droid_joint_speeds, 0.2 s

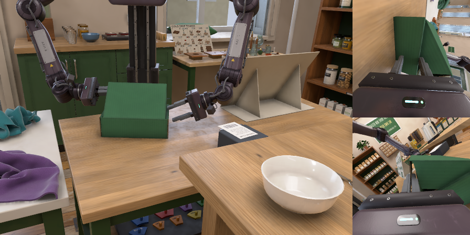R joints 31 41 -108 67 40 64 -93, 318 -69 132, 4 100 8, 84 1 -54, 2. L joints 46 47 -115 66 10 53 -52, 369 162 62, 0 -92 -39, -1 -39 92, 42. Torso joints 901. Base. Camera 1432 162 484, -92 1 -38, 0 100 3

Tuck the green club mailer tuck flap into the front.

[0.03, 0.24, 0.04, 0.42, -0.37, -0.19, 0.61, 1.00, 0.00, 0.00, 0.00, 0.00, 0.00, 0.00, 0.00, 0.64, 0.000, 0.000, 0.000, 0.00]
